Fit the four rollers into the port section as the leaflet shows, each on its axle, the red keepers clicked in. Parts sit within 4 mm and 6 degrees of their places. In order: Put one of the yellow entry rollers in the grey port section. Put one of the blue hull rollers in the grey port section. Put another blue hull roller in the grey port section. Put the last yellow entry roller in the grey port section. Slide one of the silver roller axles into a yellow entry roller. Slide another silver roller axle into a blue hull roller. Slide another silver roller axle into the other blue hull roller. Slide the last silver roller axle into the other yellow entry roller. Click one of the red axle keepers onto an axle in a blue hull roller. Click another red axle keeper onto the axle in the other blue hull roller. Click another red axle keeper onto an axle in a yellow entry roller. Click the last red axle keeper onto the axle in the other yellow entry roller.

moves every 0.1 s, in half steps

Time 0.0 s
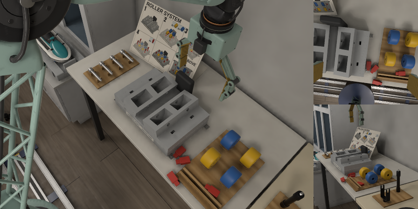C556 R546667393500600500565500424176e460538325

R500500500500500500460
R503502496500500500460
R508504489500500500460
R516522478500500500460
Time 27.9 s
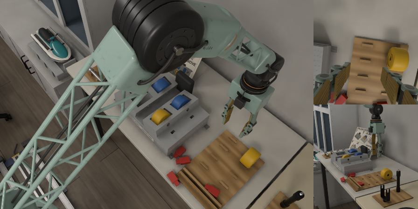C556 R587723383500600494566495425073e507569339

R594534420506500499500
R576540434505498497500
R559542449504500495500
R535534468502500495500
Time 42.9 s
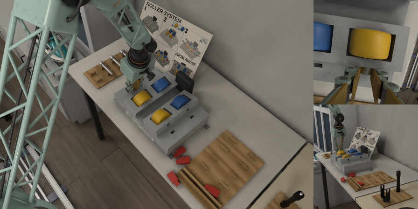C556 R483741442486598515425500434024e461560372

hold
R498498501502500499520
hold
hold
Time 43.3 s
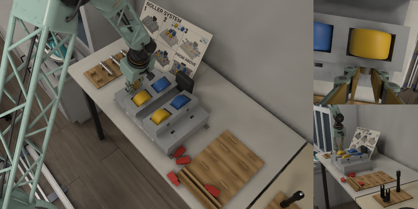C556 R483741442487598516425501434032e461560372

R499500503
hold
hold
hold
hold
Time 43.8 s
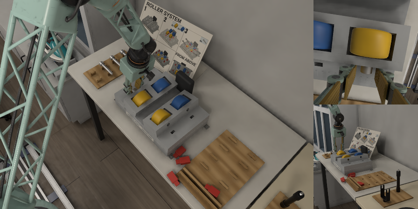C556 R483741442487598516425500434044e461560372

R498490501
R496480505
R487466514497500499500
R477458530
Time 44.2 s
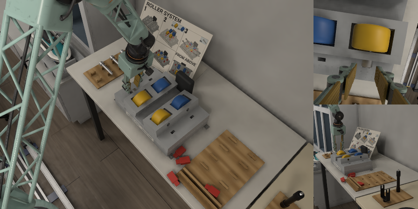C556 R482737444487598516425500434044e458558370

R458464553496498500500
R444480574493496499500
R431498589491498500500
R423506596492498497500
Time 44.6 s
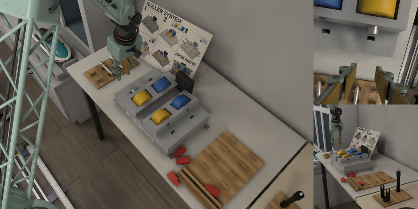C556 R468732461488599509426497433044e449560378

R422514598494498496500
R423520600495500496500
R424526597495500496500
R425530595497500495500
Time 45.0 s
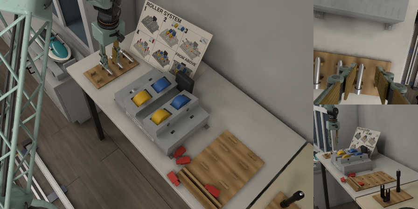C556 R454735480491600503426495433044e438570394

R427538594498502492500
R430540588500502491500
R442546575501502493500
R459544555503502492500
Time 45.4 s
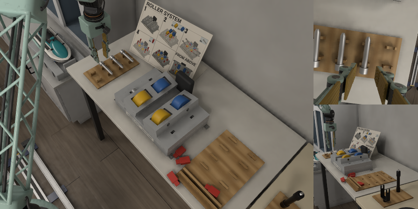C556 R438745500498600498425498434044e427584409

R474536533
R486522516504500498500
R498510505
hold
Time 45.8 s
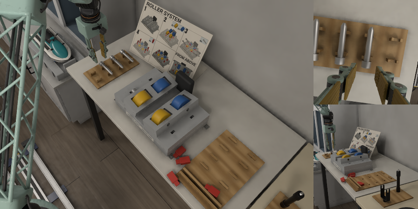C556 R435749503500600499424499434044e424590413

hold
hold
R502510499
R502522499
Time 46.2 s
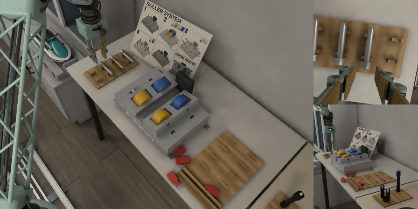C556 R435750503500600500424500434044e424590413

R502536499
R502544499
R503536501502502499500
R501522502502502499470
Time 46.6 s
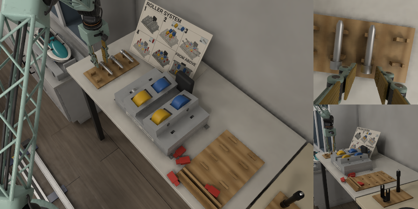C556 R436758503500600500424500435044e425594416

R500510500
R500506500
hold
hold
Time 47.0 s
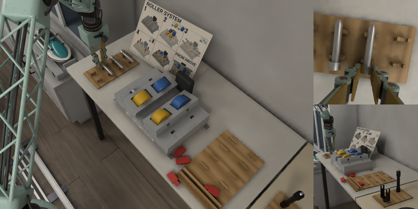C556 R436760503500600500424500435024e425595417

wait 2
R500490500
R504476498
R517450485
R534434469
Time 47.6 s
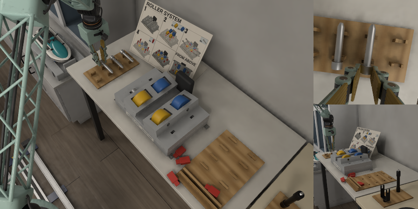C556 R437755502501600501424501435024e425591414

R556424451498498501500
R573430436498492501500
R587440424496480500500
R591446419494464496500
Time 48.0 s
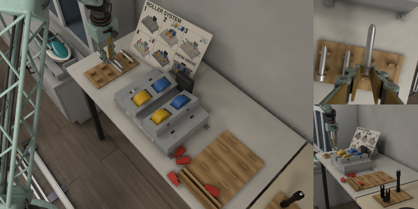C556 R452740488500600502429502430024e434576401

R593454418493446495500
R595458418492434493500
R596460419492428493500
R594464420489428492500
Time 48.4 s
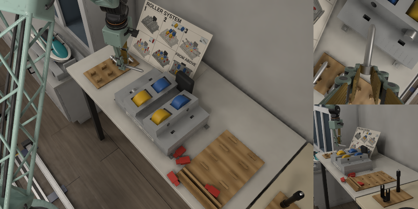C556 R473730471503600502469502405024e443566387

R593468418487430493500
R593470418488430495500
R595472418488430495500
R595472418488430495500
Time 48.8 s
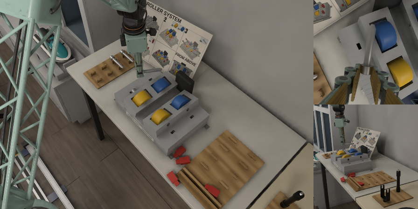C556 R493724453506600499522498402024e451559376

R593476418487430496500
R592478421487432496500
R590482422487432496500
R592484421487432497500
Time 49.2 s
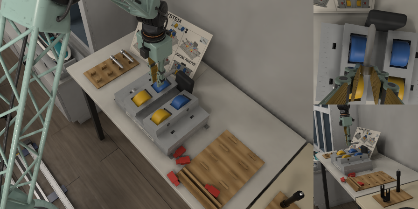C556 R510719438508600496563492423024e460555365

R593486423486432498500
R593488423486432498500
R593494423486434498500
R592498421486434498500
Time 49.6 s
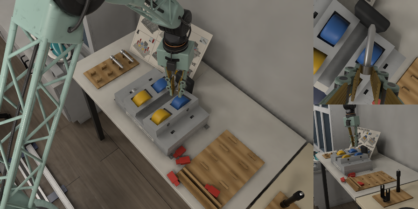C556 R533717419510599492595488471024e469554357

R593504423485432501500
R593512423485432501500
R594524425485432501500
R582538436486436503500
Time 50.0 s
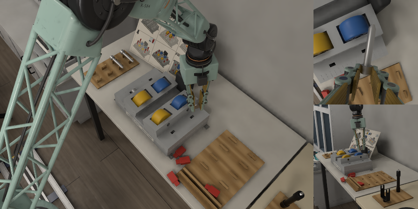C556 R553719402511599489597492523024e480557351

R567550450487442502500
R544556471489450501500
R520558487491458500500
R506548499493470499500
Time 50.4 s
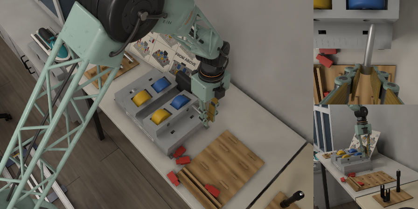C556 R563729394512598486584498555024e490564353

R502532504496480500500
R501514502498490501500
R500506500
hold
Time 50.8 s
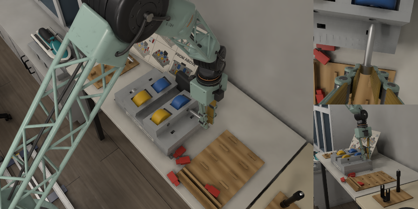C556 R563736395514598484576500565024e491566355

hold
R497500504
R491502509501498502500
R484504517
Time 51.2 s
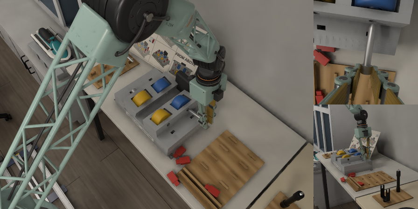C556 R563736395513598485576500565024e491566356

R481506523
R478506527
R476506528
R473506530
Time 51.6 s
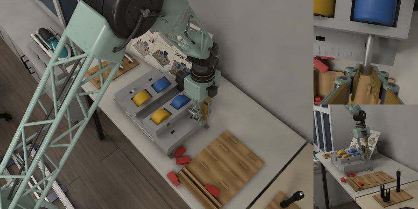C556 R558737401513598484575500566024e489567360

R470508533
R469510536
R471508535
R475508531
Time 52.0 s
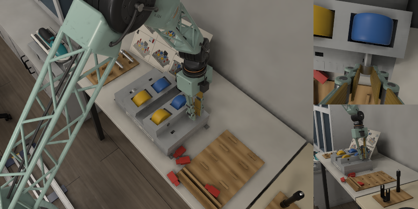C556 R551739408514598484575500566024e486568365

R479506524
R484504517504500503500
R489502513
R495500507
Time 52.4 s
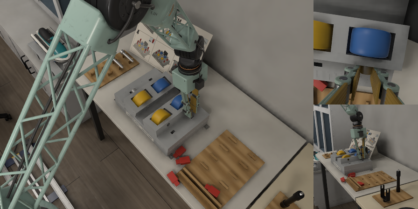C556 R548741412513598485576500565024e484569367

hold
hold
R500498500499500498520
R502498499
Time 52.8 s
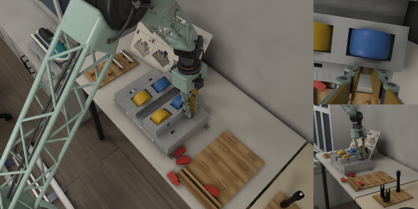C556 R548741413513598485576500566024e484569368

hold
hold
hold
hold
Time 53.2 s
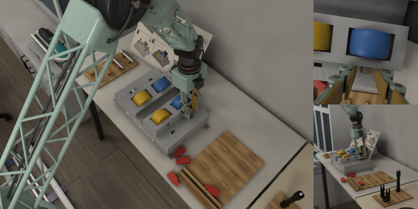C556 R548741413514598485576500566044e484569367

hold
hold
R501490497
R501476497500502500500
R499450503504514498500
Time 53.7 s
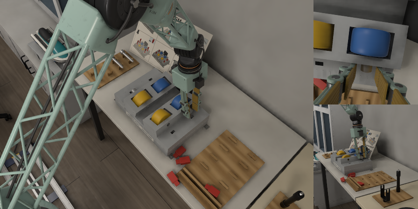C556 R548738412514598485576500565044e483568366

R491430514507530496500
R474422536508548494500
R456432559510560493500
R438454581511568495500
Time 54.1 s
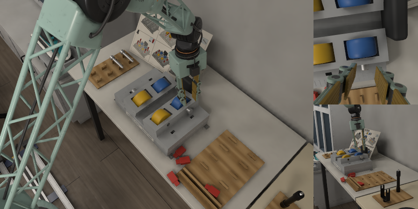C556 R543723419514598487593492537044e475561363

R430468592512570494500
R427486598512568494500
R425494599512568496500
R425502599514568497500
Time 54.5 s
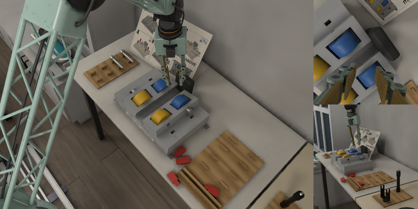C556 R527718440513599489598485484044e466562372

R425508599514570497500
R422512601514570497500
R422518603513570498500
R423520600513570500500
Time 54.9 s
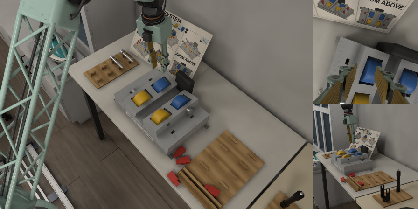C556 R512719459512599490579485440044e458568384

R425524599515570499500
R425526599515570499500
R424528602514570502500
R425532599513570503500
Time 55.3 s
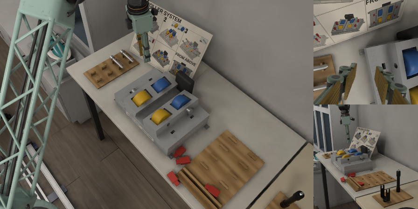C556 R494725484509599493529491405044e451577396

R425538599513570503500
R424542602513572503500
R424544602513572503500
R425550599511570503500
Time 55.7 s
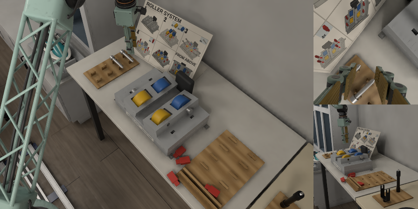C556 R477733505505600495474497403044e444591410

R432552591512568505500
R442556579512562505500
R456554559509550504500
R469550541506538504500
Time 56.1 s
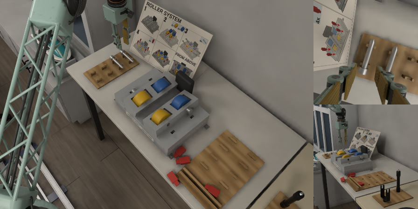C556 R464744522502600497433499425044e440606421

R484536526506524504500
R491522514506514504500
hold
hold
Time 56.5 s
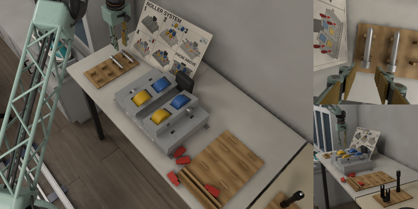C556 R462749526500600499424499435044e439610424

hold
R502510499
R503520501
R501534502503500501500
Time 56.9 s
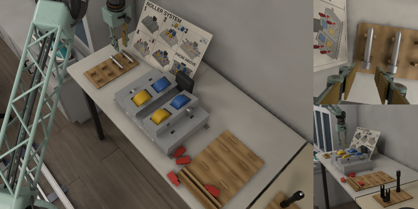C556 R462751526500600500424500435044e440611424

R500540500
R502534499503500501500
R501520502503500501470
R500508500
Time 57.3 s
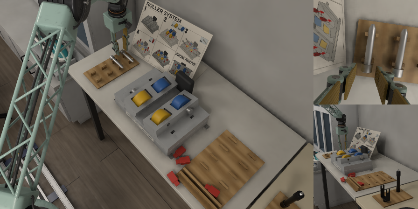C556 R462758526499600501424500435044e440614425

hold
R500502500
hold
hold
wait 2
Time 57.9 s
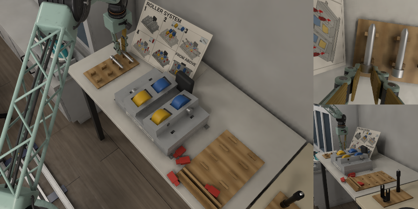C556 R462758526499600502424500435025e440614425

R500490500
R503478496
R509456486501500502500
R517438471503500505500
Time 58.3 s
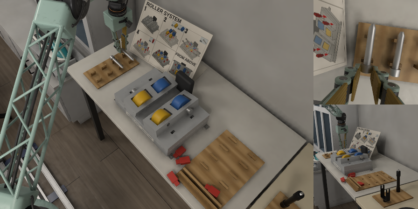C556 R463752524498600503424501435024e441610423

R531432446503498510500
R545438421504498512500
R556448404505500511500
R561452395505500511500
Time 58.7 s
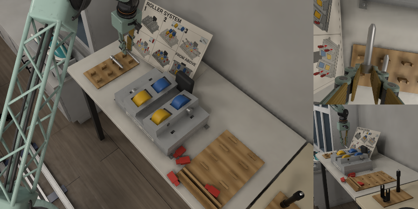C556 R473740506492599510425500434024e448591409

R564460393505500509500
R565470395502500508500
R557484405501500506500
R548496423502500504500
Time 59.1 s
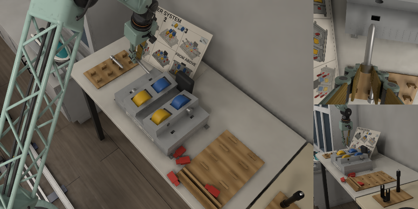C556 R486735485487598516424500434024e458576392

R533504450
R519504472497502499500
R508504489
hold
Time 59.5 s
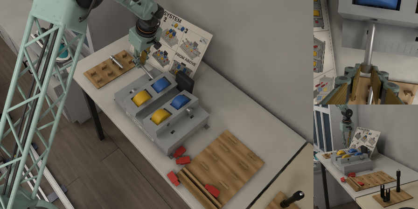C556 R490735479487598516424500435024e462573388

hold
hold
R503502496500498500500
R509502491
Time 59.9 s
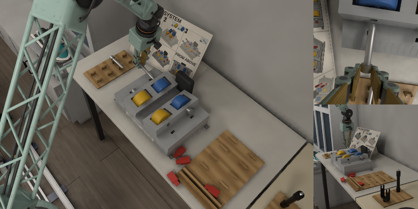C556 R491736479487598516425501434024e462574388

R516504483
R519504477
R522506473
R524508472
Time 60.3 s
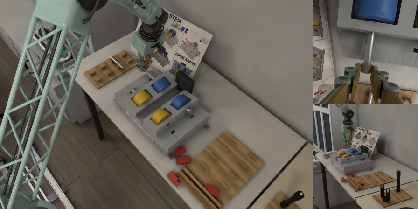C556 R494737475487598516424501435025e464573386

R526508468
R527510466
R529510465
R530512467
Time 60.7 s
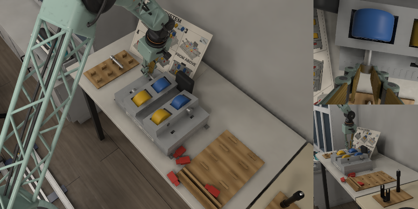C556 R501739467487598517424501434025e469572383

R527512470
R522510473
R519510479
R511508487
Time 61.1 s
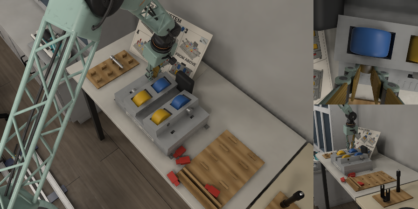C556 R506740462486598517424500435025e472572380

R504508495
hold
hold
R500508500500498500519
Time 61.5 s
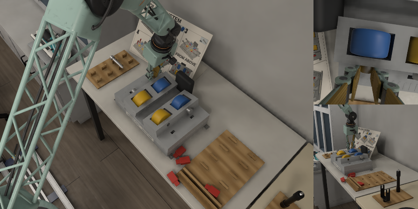C556 R506740462487598516424500435024e472572380

R498506501
hold
R499504503
hold
